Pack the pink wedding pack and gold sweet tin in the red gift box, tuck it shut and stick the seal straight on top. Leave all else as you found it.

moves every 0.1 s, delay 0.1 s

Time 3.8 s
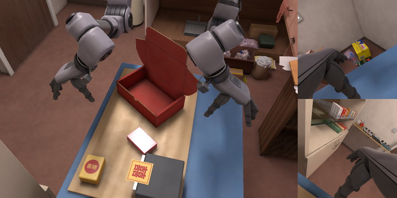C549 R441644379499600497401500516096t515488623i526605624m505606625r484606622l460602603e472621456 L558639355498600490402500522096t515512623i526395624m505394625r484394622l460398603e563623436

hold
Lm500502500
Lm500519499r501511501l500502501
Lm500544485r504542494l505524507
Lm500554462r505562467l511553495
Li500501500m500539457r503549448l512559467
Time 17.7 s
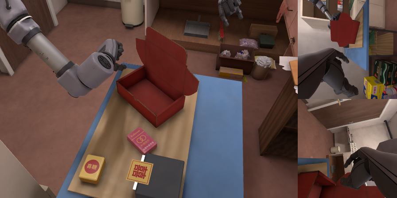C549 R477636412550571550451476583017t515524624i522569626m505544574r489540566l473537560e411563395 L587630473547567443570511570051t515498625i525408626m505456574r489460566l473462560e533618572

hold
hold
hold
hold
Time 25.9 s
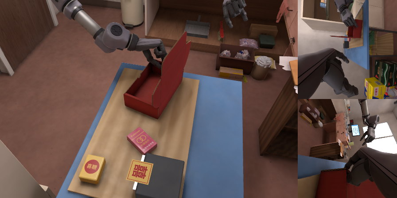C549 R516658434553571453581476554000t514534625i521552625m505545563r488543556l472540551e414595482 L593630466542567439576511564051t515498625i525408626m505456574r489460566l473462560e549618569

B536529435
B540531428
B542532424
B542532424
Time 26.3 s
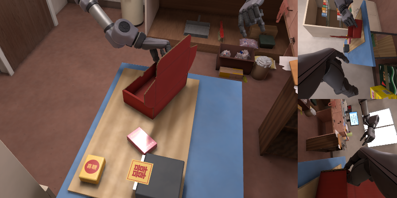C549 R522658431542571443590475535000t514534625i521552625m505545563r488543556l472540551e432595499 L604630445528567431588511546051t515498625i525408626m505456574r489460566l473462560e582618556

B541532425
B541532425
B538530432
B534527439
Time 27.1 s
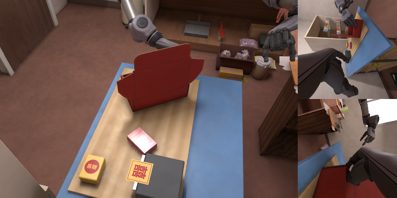C549 R530658423519571432597476501000t516535624i521553626m505545563r488543556l472540551e469595519 L611630408502567426599511512051t515498625i525408626m505456574r489460566l473462560e629618519

hold
hold
hold
hold
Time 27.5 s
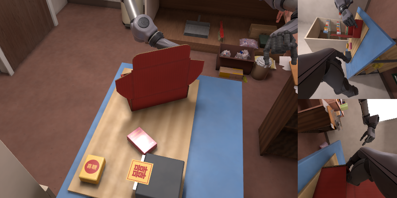C549 R529658423518571432597476500000t516535624i521553626m505545563r488543556l472540551e470595519 L611630407501567426599511511051t515498625i525408626m505456574r489460566l473462560e631618518

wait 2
Rt503511497i499491497
R500500500t501503499i500497499
Rt500499500i500500499
Ri500501500
Rt501499500i500501500
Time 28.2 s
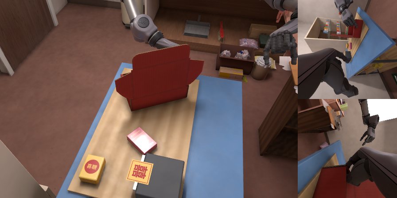C549 R529658423518571432597476500002t515533625i521555626m505545563r488543556l472540551e470595519 L611630407501567426599511511051t515498625i525408626m505456574r489460566l473462560e631618518

Ri500501500
Rt501497500i500503500
Rt500493500i501510500m500499504r500499503l500499503
Rt500491500i501511500m500498507r500499505l500499504
Rt499490500i501512500m500498507r500499505l500499505
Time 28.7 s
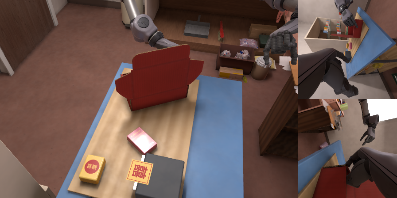C549 R529658423518571432597476500010t516528625i522562626m505544565r488542558l473539553e470595519 L611630407501567426599511511051t515498625i525408626m505456574r489460566l473462560e631618518

Rt500490500i501510500m500500506r500499505l500499504
Rt500490500i501510500m500501504r500499504l500499504
Rt500489500i501510500r500498504
Rt500487500i501511500m500500502
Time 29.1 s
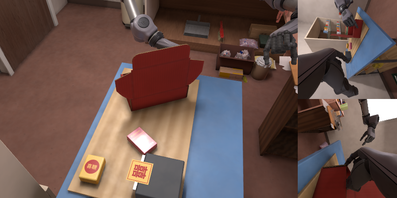C549 R530658423518571432597476500031t515514625i523577626m505544573r489541565l473538559e470595519 L611630407501567426599511511051t515498625i525408626m505456574r489460566l473462560e631618518

Rt500485499i501511500
Rt500483499i501511500
Rt501486499
Rt501491499
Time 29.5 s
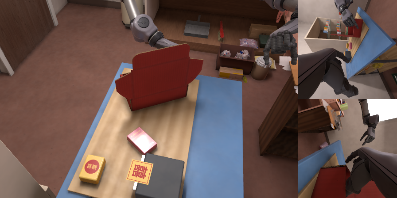C549 R530658423518571432597476500054t515497624i524590626m505543574r489540566l473538559e470595519 L611630407501567426599511511051t515498625i525408626m505456574r489460566l473462560e631618518

hold
Rt501500500
Rt501502500
Rt501503500
R500499501t500503500
R500494501t500503500
R499487502
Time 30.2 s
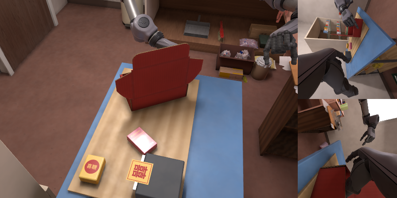C549 R530658423518571432597476500057t515495624i525591626m505543574r489540566l473538559e470595519 L611630407501567426599511511051t515498625i525408626m505456574r489460566l473462560e631618518

R499477504t500503501
R499468505t500503501
R499464503t500504501
R499466501
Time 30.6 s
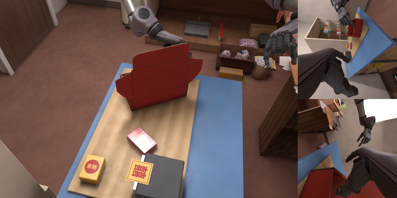C549 R529646425518571432597476500053t515499625i525591626m505543574r489540566l473538559e460587520 L611630407501567426599511511051t515498625i525408626m505456574r489460566l473462560e631618518

R500474500t500501500
R500484500
R500493500
hold
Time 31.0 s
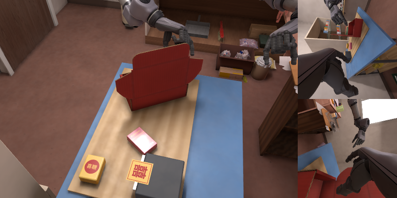C549 R529637425518571432597476500051t515501625i525591626m505543574r489540566l473538559e453583517 L611630407501567426599511511051t515498625i525408626m505456574r489460566l473462560e631618518

hold
hold
B498495500
B493483499
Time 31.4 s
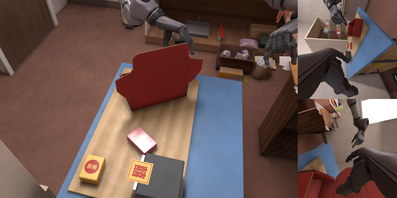C549 R529636425518571432597476500051t515501625i525591626m505543574r489540566l473538559e452583517 L611630407501567426599511511051t515498625i525408626m505456574r489460566l473462560e630618518

R498500500 B486469498
B482458497
B480454496
B481456497
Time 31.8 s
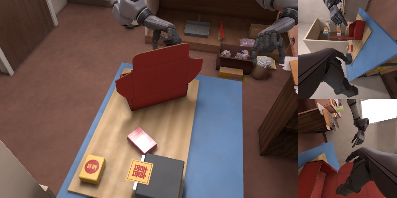C549 R513636426517571432597476499051t515501625i525591626m505543574r489540566l473538559e435583519 L595630408500567426599511510051t515498625i525408626m505456574r489460566l473462560e613618519

B485464498
B491479498
hold
hold
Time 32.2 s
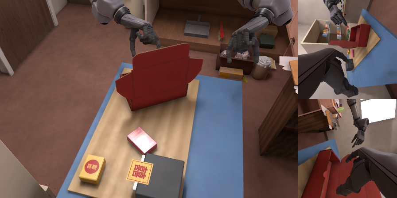C549 R497636428517571431597476499051t515501625i525591626m505543574r489540566l473538559e423583521 L579630409500567426599511510051t515498625i525408626m505456574r489460566l473462560e601618520

hold
hold
hold
hold
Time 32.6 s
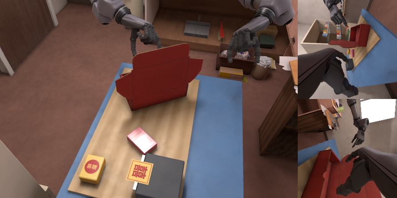C549 R499636428517571431597476499051t515501625i525591626m505543574r489540566l473538559e424583521 L581630409500567426599511510051t515498625i525408626m505456574r489460566l473462560e602618520

hold
R504496497500498498500
R509490493500496496500
R516481487500493492500
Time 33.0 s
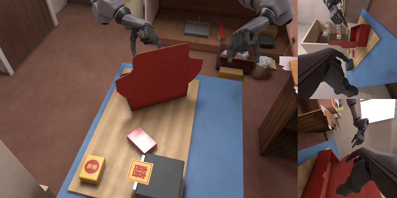C549 R500635427520570432596474501051t515501625i525591626m505543574r489540566l473538559e423584519 L581630409500567426599511510051t515498625i525408626m505456574r489460566l473462560e602618520

R521474483500489489500
R524470483501486489500
R523468484501484490500
R520468487501483492500
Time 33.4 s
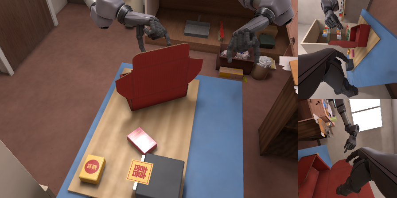C549 R509625422538567436591461514051t515501625i525591626m505543574r489540566l473538559e420590508 L581630409500567426599511510051t515498625i525408626m505456574r489460566l473462560e602618520

R517468489501482493500
R513471491500482496500
R509473491500482498500
R504476490500482500500
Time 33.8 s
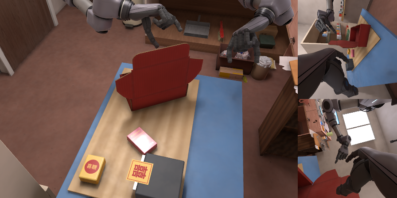C549 R517610417561563452579453539051t515501625i525591626m505543574r489540566l473538559e417598484 L581630409500567426599511510051t515498625i525408626m505456574r489460566l473462560e602618520

R500478489499482503500
R495480486497483506500
R491482482496483507500
R486485476496484508500
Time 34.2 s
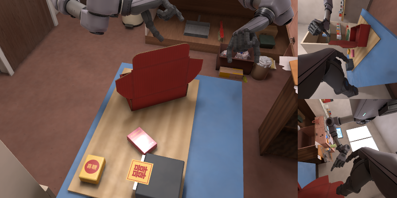C549 R517602413568565466570457557051t515501625i525591626m505543574r489540566l473538559e417599468 L581630409500567426599511510051t515498625i525408626m505456574r489460566l473462560e602618520

R481487470495485509500
R477489463493486509500
R474492456492487508500
R475498453492490505500
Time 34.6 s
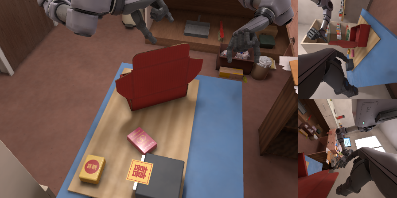C549 R509596401566571476559471576051t515501625i525591626m505543574r489540566l473538559e421598447 L581630409500567426599511510051t515498625i525408626m505456574r489460566l473462560e602618520

R477504450493491502500
R483515451495492498500
R491526454496494496500
R498537461497497495500
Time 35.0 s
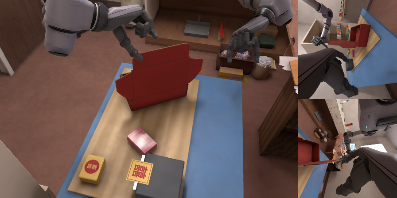C549 R500597380568570479547480586051t515501625i525591626m505543574r489540566l473538559e431598432 L581630409500567426599511510051t515498625i525408626m505456574r489460566l473462560e602618520

R503546469499500495500
R506552477500504497500
R508554483501507500500
R505556486501510503500
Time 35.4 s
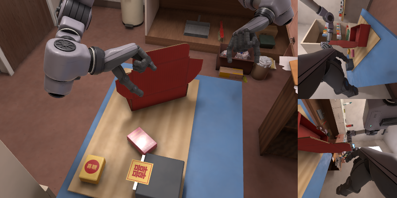C549 R501618365573565478546478586051t515501625i525591626m505543574r489540566l473538559e444603427 L581630409500567426599511510051t515498625i525408626m505456574r489460566l473462560e602618520

R501554489501512506500
R495548490501514509500
R491543490501515510500
R487534490500515511500
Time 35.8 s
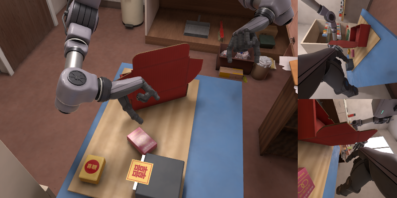C549 R501638360564570469560480578051t515501625i525591626m505543574r489540566l473538559e446605429 L581630409500567426599511510051t515498625i525408626m505456574r489460566l473462560e602618520

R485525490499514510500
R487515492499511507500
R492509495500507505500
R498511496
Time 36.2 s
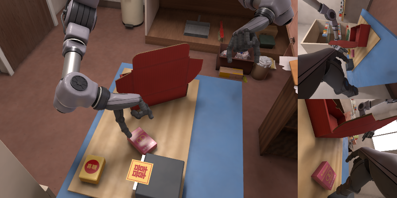C549 R494650355546578457577490563051t515501625i525591626m505543574r489540566l473538559e444606433 L581630409500567426599511510051t515498625i525408626m505456574r489460566l473462560e602618520

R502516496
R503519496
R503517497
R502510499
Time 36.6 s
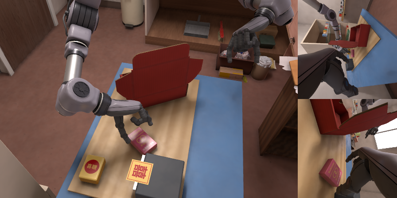C549 R494656353544579457578491562051t515501625i525591626m505543574r489540566l473538559e446607432 L581630409500567426599511510051t515498625i525408626m505456574r489460566l473462560e602618520

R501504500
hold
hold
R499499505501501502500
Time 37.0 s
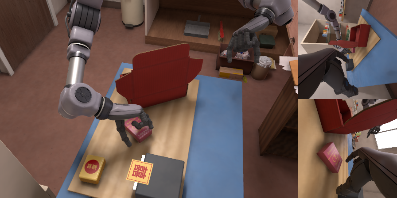C549 R495659353544579457578491562051t515501625i525591626m505543574r489540566l473538559e448607431 L581630409500567426599511510051t515498625i525408626m505456574r489460566l473462560e602618520

R497499512503501503500
R493499521506501506500
R492499527508500507500
R493499523507500506500
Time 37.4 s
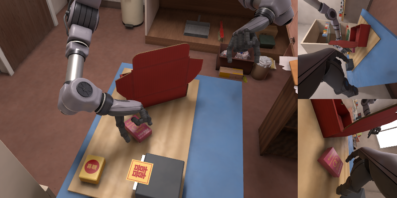C549 R492658360538584461579492561051t515501625i525591626m505543574r489540566l473538559e443608437 L581630409500567426599511510051t515498625i525408626m505456574r489460566l473462560e602618520

R496499516505500504500
R498499507503500502500
R499500502
hold
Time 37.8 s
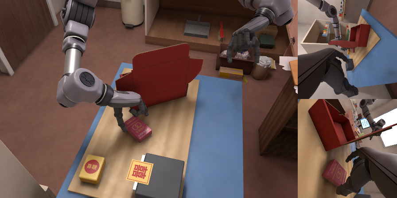C549 R491658366533588467580493560051t515501625i525591626m505543574r489540566l473538559e441608439 L581630409500567426599511510051t515498625i525408626m505456574r489460566l473462560e602618520

hold
R501504499
R501508498
R501513498500501500500
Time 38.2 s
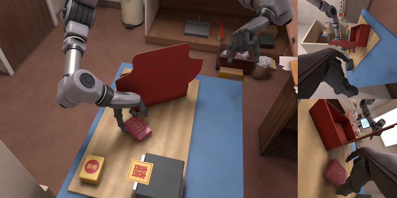C549 R491660365533588467579493560051t515501625i525591626m505543574r489540566l473538559e442608439 L581630409500567426599511510051t515498625i525408626m505456574r489460566l473462560e602618520

R501516498
R502514499
R501511499
R500506500
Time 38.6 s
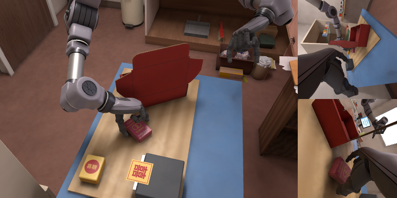C549 R491666365533588467580493560051t515501625i525591626m505543574r489540566l473538559e445609438 L581630409500567426599511510051t515498625i525408626m505456574r489460566l473462560e602618520

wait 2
Rt500502500i500498500
Rt500503500i500496500
Rt500503500
Rt500503500i500496500
Rt500503500i500496500
Rt500503500i500496500
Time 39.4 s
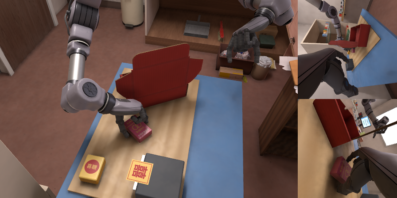C549 R491666365533588467580493560045t516505625i524586626m505543574r489540566l473538559e445609438 L581630409500567426599511510051t515498625i525408626m505456574r489460566l473462560e602618520

Rt500503500i500496500
Rt499503500i499496500
Ri499496500
Rt500502500i500495500
Rt500502500i499495500
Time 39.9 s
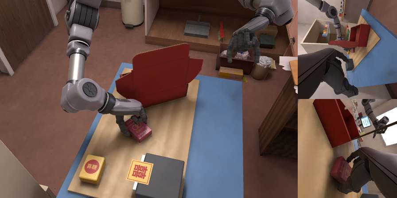C549 R491666365533588467580493560038t515509625i523580626m505543574r489540566l473538559e445609438 L581630409500567426599511510051t515498625i525408626m505456574r489460566l473462560e602618520

Rt500502500i499495500
Rt500503500i500498500
Rt500502500i500496499
Rt500508499i499491498m500500497r500501498l500500498
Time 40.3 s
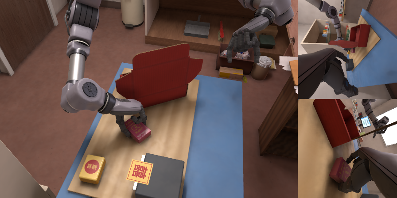C549 R491666365533588467580493560035t515510625i523576626m505543574r489540566l473538559e445609438 L581630409500567426599511510051t515498625i525408626m505456574r489460566l473462560e602618520

Rt501513499i499486497r500500497
Rt501514499m500500497r500500497l500500497
Rt502515498i499485497m500500497r500500497
Rm500500497r500500497l500500498
Rm500500497r500500497l500500498
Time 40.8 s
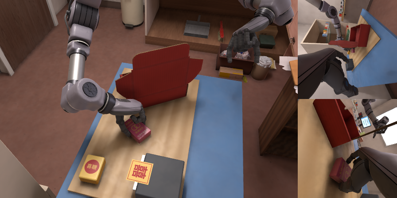C549 R491666365533588467580493560033t514511624i523574625m505544570r489540562l473538556e445609438 L581630409500567426599511510051t515498625i525408626m505456574r489460566l473462560e602618520

Rt502515499m500500497r500501497l500500498
R500496500
R500488500m500500497r500501498l500501498
R500476500
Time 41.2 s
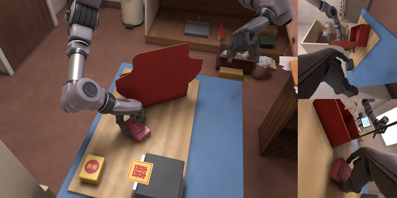C549 R491665365533588467580493560033t514511624i523574625m505544566r488541558l473538554e444609438 L581630409500567426599511510051t515498625i525408626m505456574r489460566l473462560e602618520

R500464501m500500497r500501498l500501498
R503455503502501500500
R506451506503503500500
R508448508503503500500t503515499m500501499r500501499l500501499
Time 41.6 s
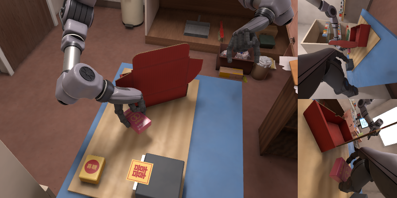C549 R492649366532589467581492558033t514511624i523574625m505544563r488542556l473539552e438606439 L581630409500567426599511510051t515498625i525408626m505456574r489460566l473462560e602618520

R508447510504503500500
R508446509504504500500
R508448509504504501500
R508448509504504500500
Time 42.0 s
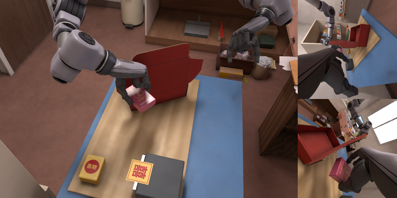C549 R495628370530591470584491554033t515511624i523574625m505545562r488543555l472540551e433603438 L581630409500567426599511510051t515498625i525408626m505456574r489460566l473462560e602618520

R509446510504504500500
R509449515503504500500
R509455524503505500500
R508466535502506499500
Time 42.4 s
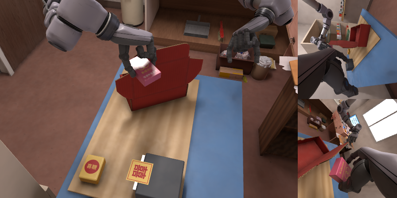C549 R499606375527592472587489548033t515511624i523574625m505545562r488543555l472540551e430597433 L581630409500567426599511510051t515498625i525408626m505456574r489460566l473462560e602618520

R507479544500507498500
R508493551499507498500
R508506553499507498500
R510518548499507498500
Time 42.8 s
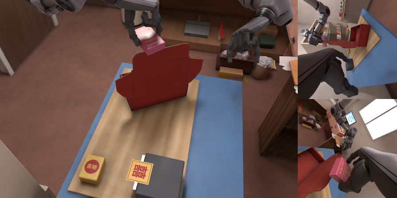C549 R502596396524592469592488537033t515511624i523574625m505545562r488543555l472540551e409583443 L581630409500567426599511510051t515498625i525408626m505456574r489460566l473462560e602618520

R511531540499506499500
R513542530500505500500
R513548518501504501500
R512552512501503502500
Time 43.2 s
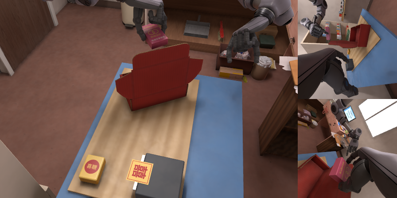C549 R506607410522591466595488530033t515511624i523574625m505545562r488543555l472540551e407584454 L580630409500567426599511510051t515498625i525408626m505456574r489460566l473462560e602618520

R511553509501502503500
R511551507501502503500
R512550507501503503500
R510542506501503503500
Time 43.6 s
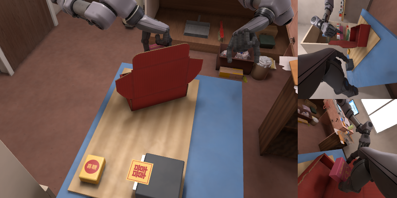C549 R511630414518593467596491526033t515511624i523574625m505545562r488543555l472540551e425605474 L581630409500567426599511510051t515498625i525408626m505456574r489460566l473462560e602618520

R506530505
R503517502
R501506500500500501500
hold
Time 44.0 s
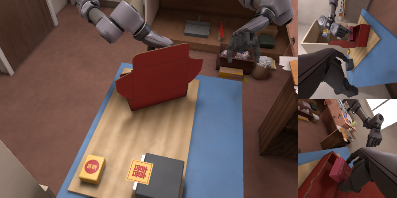C549 R514645417514593467597493523033t515511624i523574625m505545562r488543555l472540551e437611485 L581630409500567426599511510051t515498625i525408626m505456574r489460566l473462560e602618520

R500499500
hold
R500503498499500499500
R502508495496500499500
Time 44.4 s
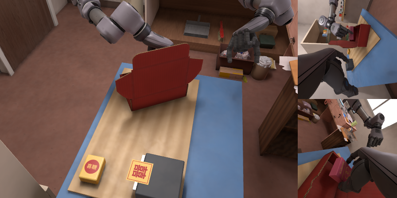C549 R514644417514593467597494523033t515511624i523574625m505545562r488543555l472540551e437611485 L581630409500567426599511510051t515498625i525408626m505456574r489460566l473462560e602618520

R503518492494499498500
R503530491493499497500
R503535492493499498500
R502533496496500499500
